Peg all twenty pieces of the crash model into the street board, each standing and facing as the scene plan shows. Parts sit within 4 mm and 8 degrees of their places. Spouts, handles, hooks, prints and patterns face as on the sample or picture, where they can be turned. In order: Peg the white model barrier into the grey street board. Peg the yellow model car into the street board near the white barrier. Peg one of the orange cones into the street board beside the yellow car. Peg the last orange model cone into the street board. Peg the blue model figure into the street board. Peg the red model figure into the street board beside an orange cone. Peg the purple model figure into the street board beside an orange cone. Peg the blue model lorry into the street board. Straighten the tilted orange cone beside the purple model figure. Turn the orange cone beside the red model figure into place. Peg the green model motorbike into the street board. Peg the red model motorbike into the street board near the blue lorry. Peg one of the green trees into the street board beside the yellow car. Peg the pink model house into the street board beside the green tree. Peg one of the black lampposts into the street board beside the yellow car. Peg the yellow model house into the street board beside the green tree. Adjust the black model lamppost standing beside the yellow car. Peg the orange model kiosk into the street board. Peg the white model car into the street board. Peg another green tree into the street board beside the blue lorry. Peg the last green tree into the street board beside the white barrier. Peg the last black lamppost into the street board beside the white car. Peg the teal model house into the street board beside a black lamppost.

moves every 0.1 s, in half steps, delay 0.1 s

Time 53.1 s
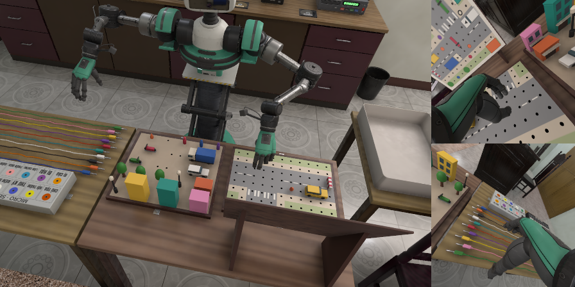C547 R372690498500600500465500407096t515488623i521606624m504606625r487607622l472604602e369656605 L549718434500600500516500599025t515473624i524433625m506433626r490460566l478461559e606673524

L395502545
L395504545
L395502543
L393502543
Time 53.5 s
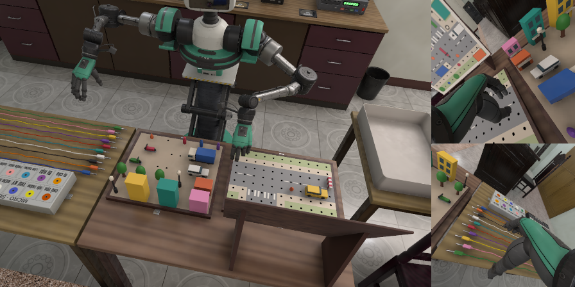C547 R372690498500600500465500406096t515488623i521606624m504606625r487607622l472604602e369656605 L528718443500600500516500599025t515473624i524433625m506433626r490460566l478461559e599676517

L395502543e439514455
L393502543
L395502543
L395502545
